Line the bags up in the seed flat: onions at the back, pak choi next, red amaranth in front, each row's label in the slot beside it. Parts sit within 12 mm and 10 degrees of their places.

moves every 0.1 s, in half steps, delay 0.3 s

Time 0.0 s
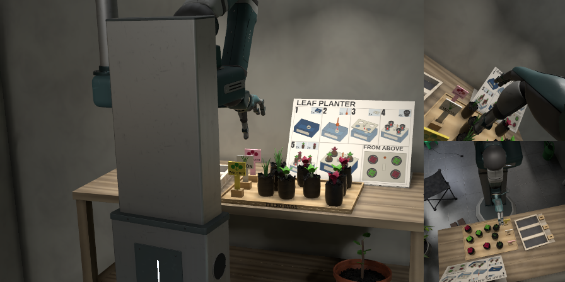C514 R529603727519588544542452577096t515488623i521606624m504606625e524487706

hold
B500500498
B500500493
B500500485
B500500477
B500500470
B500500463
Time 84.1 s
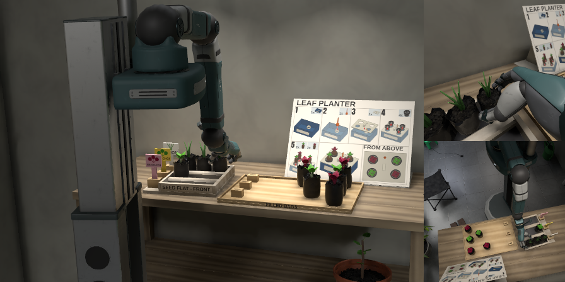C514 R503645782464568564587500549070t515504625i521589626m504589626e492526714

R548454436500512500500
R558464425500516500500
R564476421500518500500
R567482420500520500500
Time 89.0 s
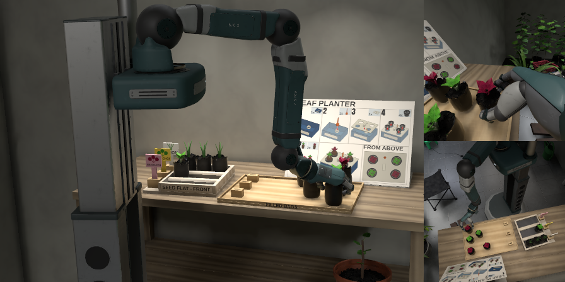C514 R588648695525568568594500465051t515510625i521575626m504576625e546526667

Ri499494499m500497500
R500498500
R500486500
R500468500
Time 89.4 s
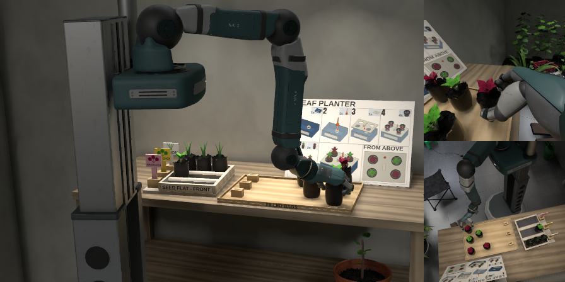C514 R588648695525568568594500465047t515513624i521575625m504575625e546526667

R497446501
R492426504500498500500
R484410509500496500500
R473402516500494500500t500507500i500495500m500498500
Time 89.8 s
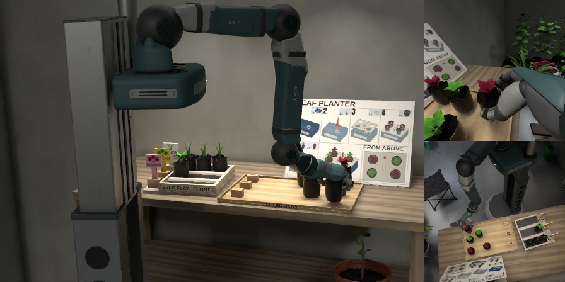C514 R588642695525568568594500465046t515513624i521574625m504574625e546520667

R456404527500490500500
R440416538500486500500
R424440547500482500500
R413464554502480501500
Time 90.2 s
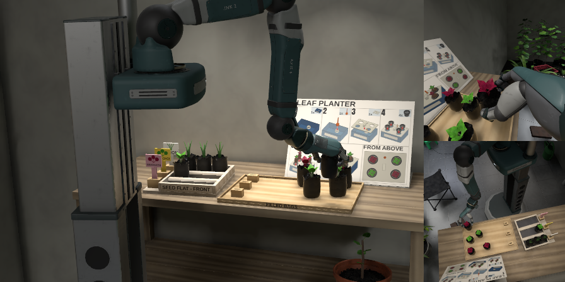C514 R582622698523569569595500469045t515514624i521574625m504574625e542500668

R405486558502478501500
R403502559502476501500
R401512558500474500500
R401516556500474500500
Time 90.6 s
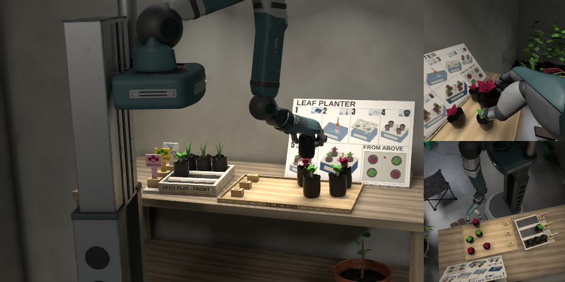C514 R564613709513569572598500483045t515514624i521574626m504574625e534491677

R400516554500474500500
R399516551502474501500
R399514551502472501500
R398516549500472500500
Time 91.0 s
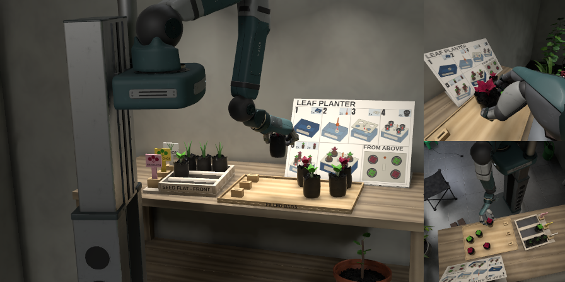C514 R543616720499569573600500502044t515514624i521574626m504573625e525495689

R397516546500472500500
R395516543499472502500
R394514541499470502500
R393514538500470500500
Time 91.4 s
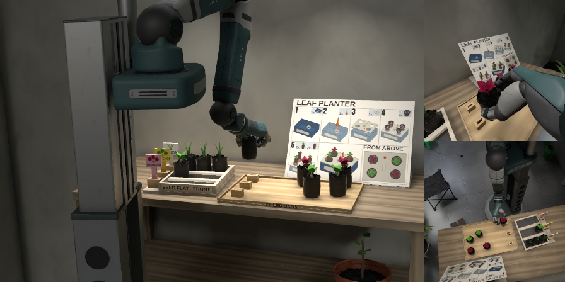C514 R521619730484569571598500522044t515515624i521574626m504573625e513500701

R394516537502470501500
R394516537502472501500
R394518537500472500500
R394520535500472500500m500498499
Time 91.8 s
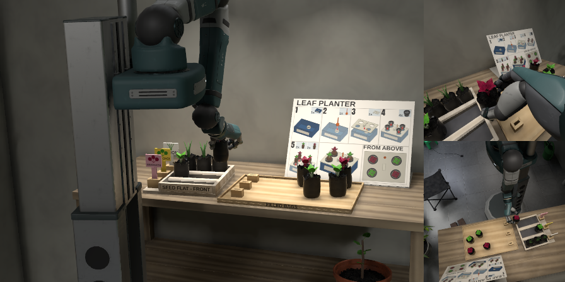C514 R498623739469569566590500543044t515515624i521573626m504573625e497504710

R399524532500474500500
R407530529499476502500
R426532523500482500500
R448532515500486500500
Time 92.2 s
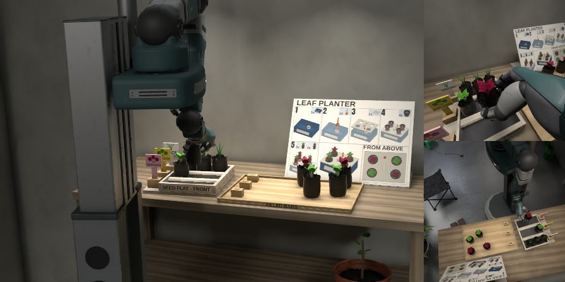C514 R476628746456569558580500560044t515515624i521573626m504573625e481508715

R472524507
R489516502
R497508501
R500502500500500500500
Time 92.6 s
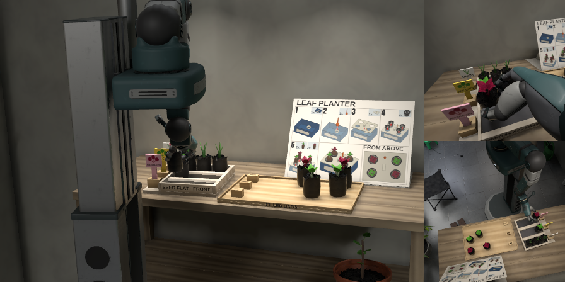C514 R464634750450569553573500568044t515515624i521573626m504573625e472514717

hold
hold
R498516499
R499534497
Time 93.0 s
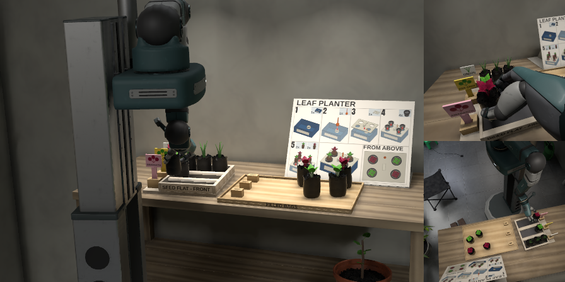C514 R464635750450568553573500568044t515515624i521573626m504573625e472515717

R499544497
R501542498
R501534498
R501524498
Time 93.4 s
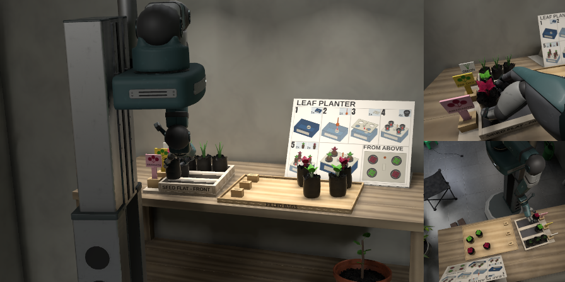C514 R464641750450568553573500569044t515515624i521573626m504573625e472521718

R500512500
hold
hold
R501500498
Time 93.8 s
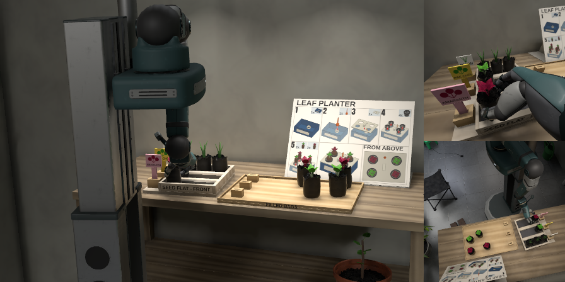C514 R464647749450568553573500569044t515515624i521573626m504573625e472527717

Rt500505500i501497500
Rt500502500i500499500m500499500
R500502500t500499500i500501500m500501500
R500500500t500497500i499503500m500504500
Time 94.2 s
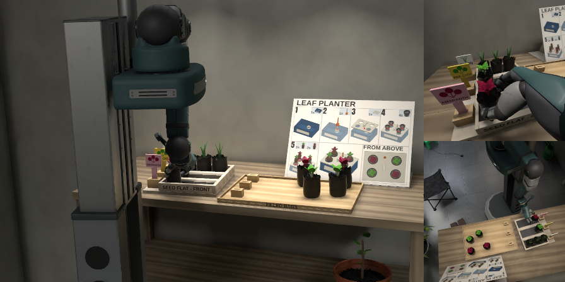C514 R464647749450568553573500569044t515514625i521573626m504573625e472527717

Rt500495500i500505500m500506500
R500496500t500486499i500517499m500516500
R500490500t500490499i500515499
R504476495t501495500i500510500
R510460491500502500500
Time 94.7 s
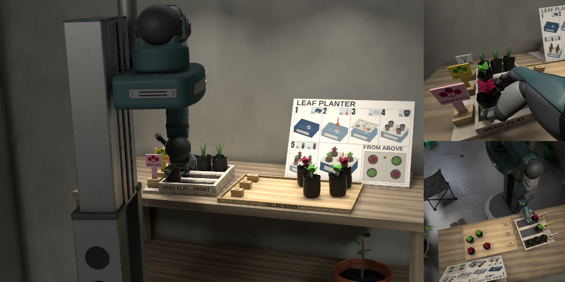C514 R464647749450568553573500569052t514510625i521578626m504578625e472527717

R523444483500506500500
R540436476500510500500
R563444467500518500500
R582456461500522500500
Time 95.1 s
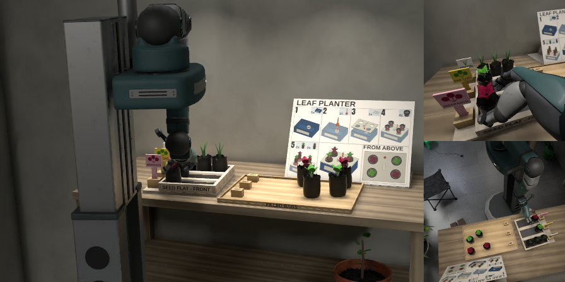C514 R465641748451569554574500568073t515503624i521591626m504590625e474519717

R592470461500526500500
R597480460500528500500
R599488461502530501500
R601494461500530500500
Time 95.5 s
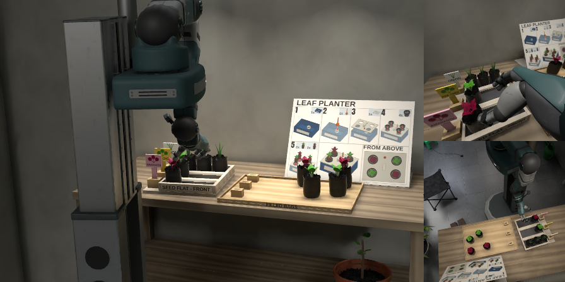C514 R480629741459569560582500557072t515503625i521591626m504590625e487510715

R601500460500530500500
R603500462501530498500
R603502462501528498500
R601502461500528500500
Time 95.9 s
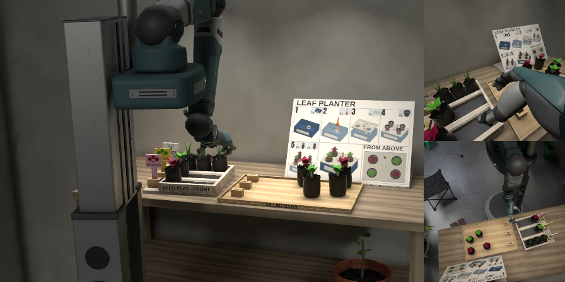C514 R501627733472568567593501538072t515503625i521591626m504590625e504509709

R601502460500528500500
R603502460500528500500
R603502460500526500500
R603502460498526499500
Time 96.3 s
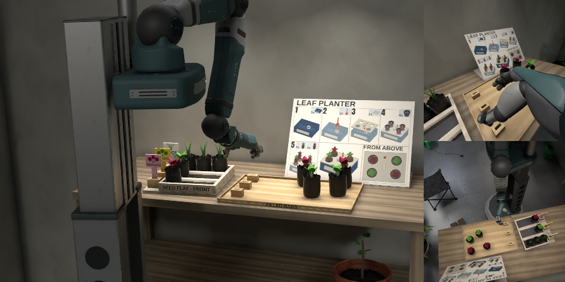C514 R523628725487568572598501517072t515503625i521591626m504590625e519509699

R603502460498524499500
R601502460500524500500
R596502462501522498500
R589500464501520498500
